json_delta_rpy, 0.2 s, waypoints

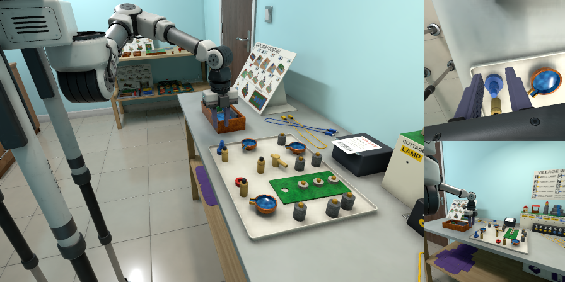R 614 51 892, 0 1 -100, 100 -7 0, 30. Base. Camera 315 -689 1262, 29 83 -48, 93 -35 -4

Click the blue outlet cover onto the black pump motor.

{"arm": {"position": {"x": -11.8, "y": -39.9, "z": -9.0}, "rotation": {"roll": -0.3, "pitch": 0.1, "yaw": -0.1}}, "base": {"forward": -0.1, "left": -0.1, "turn_left": 0.0}}
